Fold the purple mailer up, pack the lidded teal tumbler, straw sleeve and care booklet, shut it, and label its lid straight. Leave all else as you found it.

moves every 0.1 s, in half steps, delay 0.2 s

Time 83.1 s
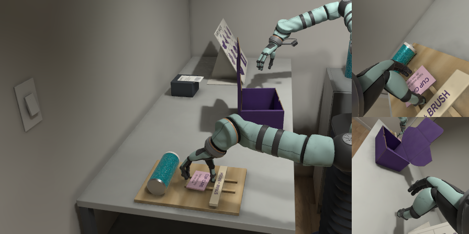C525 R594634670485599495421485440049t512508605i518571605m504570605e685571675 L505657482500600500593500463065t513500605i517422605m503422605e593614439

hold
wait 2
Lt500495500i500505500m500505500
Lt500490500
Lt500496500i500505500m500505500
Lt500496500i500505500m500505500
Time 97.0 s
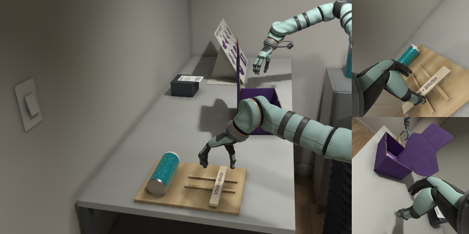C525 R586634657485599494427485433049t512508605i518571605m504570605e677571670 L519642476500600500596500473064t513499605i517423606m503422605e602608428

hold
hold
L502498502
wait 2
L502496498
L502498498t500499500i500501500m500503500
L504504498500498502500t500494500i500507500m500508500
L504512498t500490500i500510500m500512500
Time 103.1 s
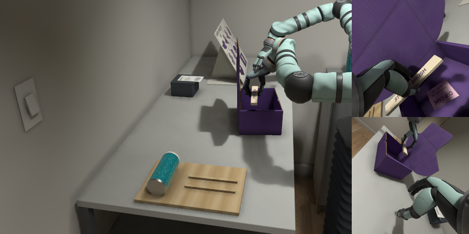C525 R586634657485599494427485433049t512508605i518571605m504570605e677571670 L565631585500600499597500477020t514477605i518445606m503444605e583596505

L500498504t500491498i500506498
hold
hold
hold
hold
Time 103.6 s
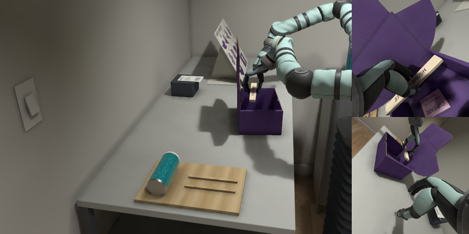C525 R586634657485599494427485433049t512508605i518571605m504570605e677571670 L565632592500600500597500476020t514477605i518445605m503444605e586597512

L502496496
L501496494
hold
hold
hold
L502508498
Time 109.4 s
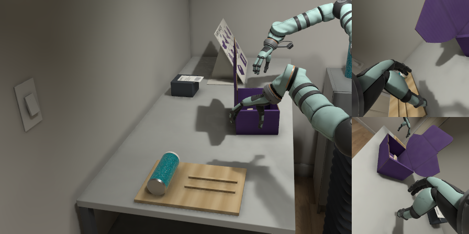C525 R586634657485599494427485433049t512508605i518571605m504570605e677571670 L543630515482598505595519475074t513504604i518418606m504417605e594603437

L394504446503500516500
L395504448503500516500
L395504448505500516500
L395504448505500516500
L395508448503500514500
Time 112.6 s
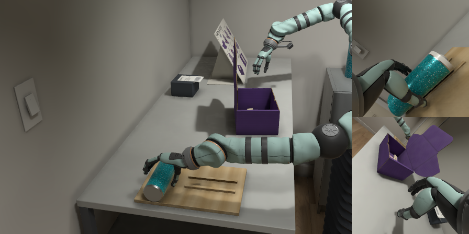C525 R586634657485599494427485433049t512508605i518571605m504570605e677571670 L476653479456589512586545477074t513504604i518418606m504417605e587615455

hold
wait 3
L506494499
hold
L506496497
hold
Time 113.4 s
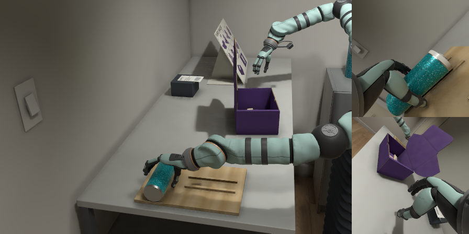C525 R586634657485599494427485433049t512508605i518571605m504570605e677571670 L476653479456589512586545477074t513504604i518418606m504417605e587615456

hold
Lt500495501i500501500m500503500
Lt500490501i500507500m500508500
Lt500487500i500510499m500512500
Lt500489500i500509500m500512500
Lt500499500i500509500m500505500
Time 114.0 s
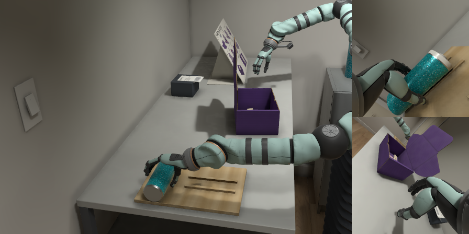C525 R586634657485599494427485433049t512508605i518571605m504570605e677571670 L477653478456589512586545477063t513498605i518422606m504422605e587616455

Lt500498500i500501500m500501500
Lt500488500i499505500m500502500
Lt501479498i499509499m500505499
Lt501478497i499511499m500506499
Lt501479497i500513499m500508499
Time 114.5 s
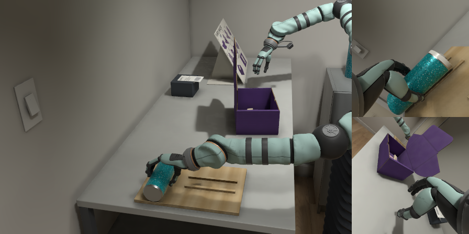C525 R586634657485599494427485433049t512508605i518571605m504570605e677571670 L477653478456589512586545477053t513494605i518428606m504427606e587616455

Li500514499
Lm500509499
hold
L504494500
L504490500
L504478500
L504454500
L506432499e498466482
L512410499
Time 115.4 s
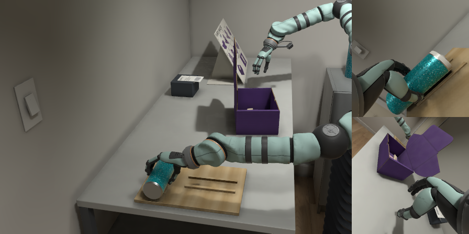C525 R586634657485599494427485433049t512508605i518571605m504570605e677571670 L476650478457589512586545477052t513493605i518428605m503428605e587615455

L524402498500502496500
L552422495497508490500
L584452492495512486500
L606472490494514482500
L615484489496516478500
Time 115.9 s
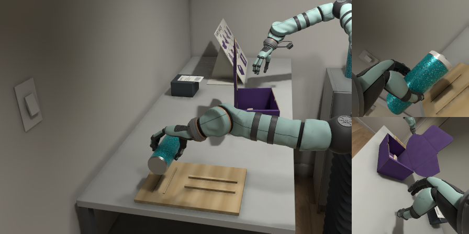C525 R586634657485599494427485433049t512508605i518571605m504570605e677571670 L485630478461591512587541473052t513493605i518428606m503428605e590605444

L619490489494518476500
L622490491494518476500
L622490491494518476500
L620490491494518476500e558450456
L618490491494516476500
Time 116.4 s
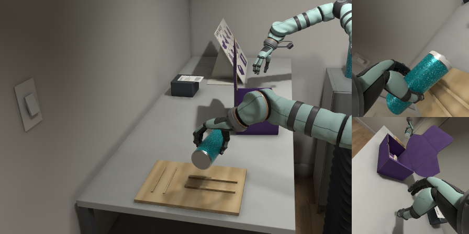C525 R586634657485599494427485433049t512508605i518571605m504570605e677571670 L517627475480598510588522458052t513493605i518428606m503428605e606597423

L610490492494516476500
L584490494496512482500
L554494495499508488500
L526496498
L508496499500502496500
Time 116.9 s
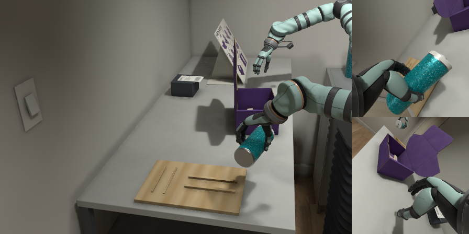C525 R586634657485599494427485433049t512508605i518571605m504570605e677571670 L545625473499600505584504446052t513493605i518428606m503428605e622583413

hold
hold
hold
hold
hold
hold
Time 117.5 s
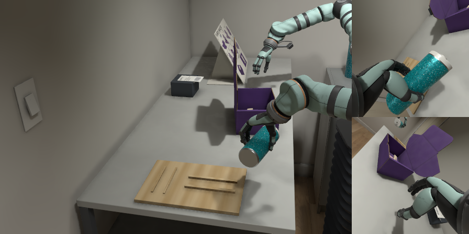C525 R586634657485599494427485433049t512508605i518571605m504570605e677571670 L546625473501600505583502445052t513493605i518428606m503428605e624582413

hold
B498497500
B493489502
B485477504
B478466505
B473457506
B470452507
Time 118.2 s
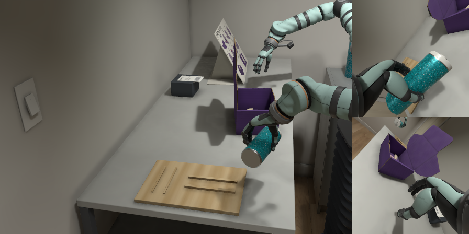C525 R588634659486599494427486433049t512508605i518571605m504570605e680570674 L550626475502600506584502446052t513493605i518428606m503428605e629582417

B469451508
B471453507
B474458506
B480467505
B486478504
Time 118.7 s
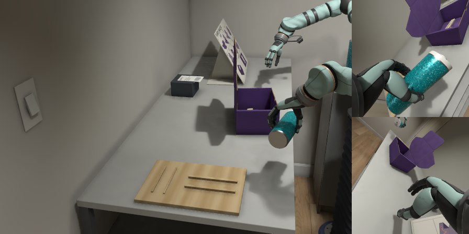C525 R606634682485599493429484431049t512508605i518571605m504570605e696571697 L572625497501600505585502448052t513493605i518428606m503428605e651582439

B493490502
L497502490502500500500
hold
hold
hold
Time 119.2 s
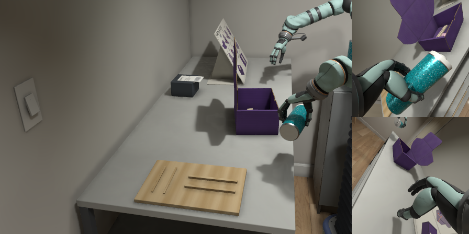C525 R612634690485599493430485430049t512508605i518571605m504570605e702571707 L581625505501600505586502449052t513493605i518428606m503428605e660583448

hold
hold
hold
hold
hold
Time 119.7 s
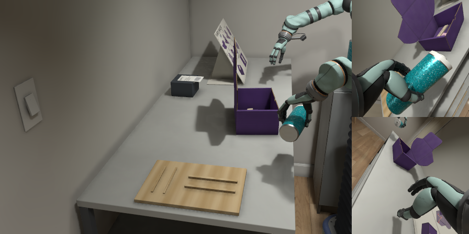C525 R612634690485599493430485430049t512508605i518571605m504570605e702571707 L581625504501600505586502449052t513493605i518428606m503428605e660582448

L499496516500498500500
L496494538498494500500
L489494569498488500500
L483494595498484500500
L477494609498482500500
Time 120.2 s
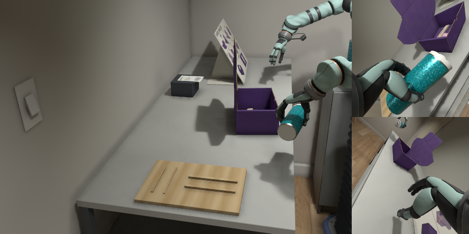C525 R612634690485599493430485430049t512508605i518571605m504570605e702571707 L579625508501600505587502451052t513493605i518428606m503428605e657584449

L478494615498482500500
L478492617496482502500
L480492615496482502500
L484494615498484500500
L490496615500486500500
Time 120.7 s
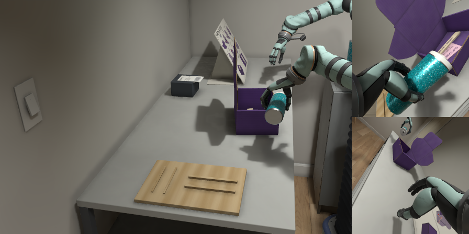C525 R612634690486599493430485430049t512508605i518571605m504570605e702571707 L573625538501600502594500466052t513493605i518428605m503428605e633590465

L498498616
L506502614500496502500
L509504610
L511502602502500500500
L508502576
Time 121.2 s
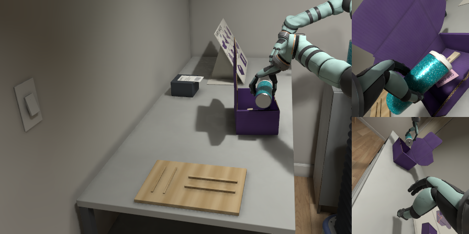C525 R612634690486599493430485430049t512508605i518571605m504570605e702571707 L570625570500600500597500476052t513493605i518428606m503428605e616590494

L506500544
L505498518
hold
hold
hold
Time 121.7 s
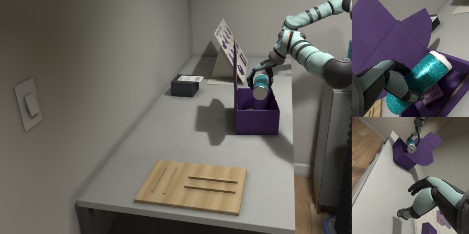C525 R612634690485599493430485430049t512508605i518571605m504570605e702570707 L571626589500600500597500476052t513493605i518428606m503428605e613590510

L502510498
L500526498t500478497i500513499
L500550498
L502572498
L502576498
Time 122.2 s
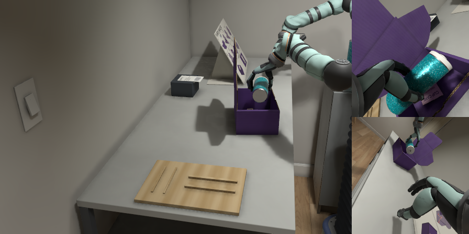C525 R612634690485599493430485430049t512508605i518571605m504570605e702571707 L571630589500600500597500476052t513493605i518428606m503428605e613592510

L502570498
L504554498
L504536498
L502522498
L502510498
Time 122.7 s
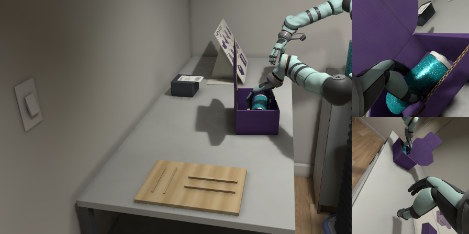C525 R612634690485599493430485430049t512508605i518571605m504570605e702571707 L571649589500600500597500476052t512493605i518428606m503428606e614604510

L502502496
hold
hold
hold
Rt500494500i500505500m500506500 L504496498t501489499i500506499m500504499
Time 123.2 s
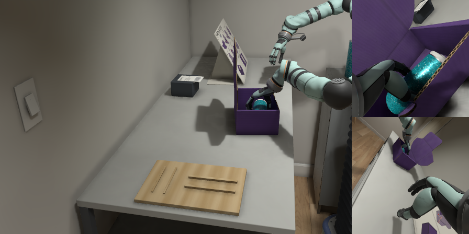C525 R612634690485599493430485430049t512508605i518571605m504570605e702571707 L571653589500600500597500476052t512493605i518428606m503428606e614606510

Rt500490500i500510500m500510500 Lt500501500i500501500m500501500
L502496498i500499500m500499500
Lt500501500i500498500m500498500
Rm500502500 Lt500501500i500498500m500497500
Lt500502500i500497500m500497500
Lt500507500i500493500m500494500
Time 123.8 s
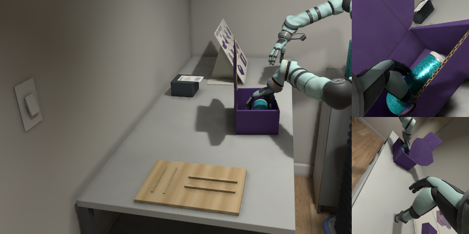C525 R612634690485599493430485430069t512499605i518580605m503580605e702571707 L571653589500600500597500476056t512495605i518426605m503426605e614606510

Li500494500
hold
hold
R500494492500498500500 L502492498t501500500
R493488480502494502500 L502486498
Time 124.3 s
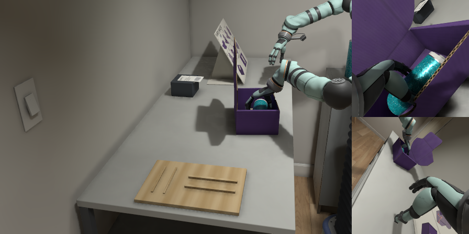C525 R612634690485599493430485430069t512498605i518580605m503580605e702571707 L571653589500600500597500476070t512502605i518420605m503420605e614606510

R482478463506488504500 L502466498
R469468441508482506500 L500438498
R460460428508480508500 L496418490498508502500
R456458422510476507500 L495412478498520506500
R456456420510474507500 L494418466498534508500
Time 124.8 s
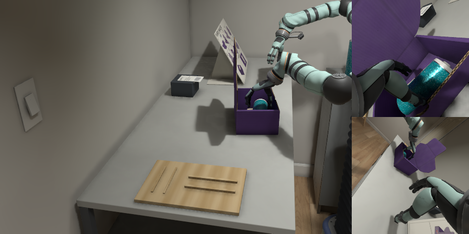C525 R606629680483598496439486422069t512498605i518580605m503580605e699575708 L571644589500600500597500475070t513502605i518420605m503420605e613602510

R454456418510476509500 L494432452497548512500
R454458418510476509500 L493440444495556514500
R456458420508476508500 L493444442495558514500
R456456420508476508500e412512468 L491446442495560514500
R456458420510474509500e412502460 L489446444495560514500
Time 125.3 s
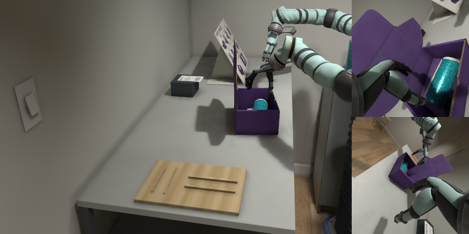C525 R593618659477597501460491409069t512498605i518580605m503580605e680588707 L568624577489599499578508438070t513502605i518420605m503420605e616594496

R452460424508474510500 L481452449495558514500
R446464431508476508500 L470460457493558514500
R437470439506476508500 L462466464489558517500
R425474450504474510500 L456468468489558517500
R420480456502474510500 L454470470489560517500
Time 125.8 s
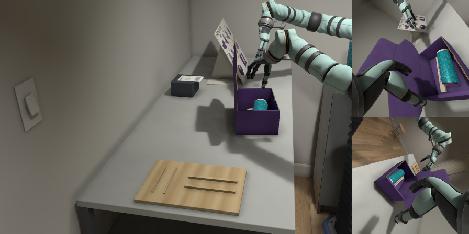C525 R578608638470595503483497401069t512498605i518580605m503580605e655589695 L562612564476597503531511406070t513502605i518420605m503420605e620593485

R420482460502474508500 L456470470487560517500
R430484467502470508500 L459472476489556515500
R445488479502466506500 L461478484493556512500
R463492490500468504500 L470486496494548508500
R482496497500476504500 L482492503496534504500
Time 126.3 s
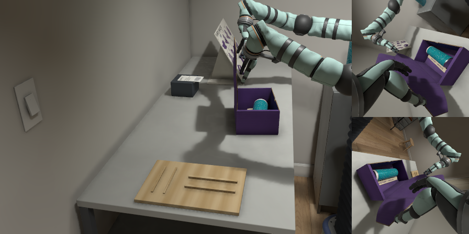C525 R556603627464593496512500401069t512498605i518580605m503580605e634586672 L548604556466593511474502403070t513502605i518420605m503420605e616589496

R496498500500486502500 L496496504498520502500
hold
hold
hold
L506498500
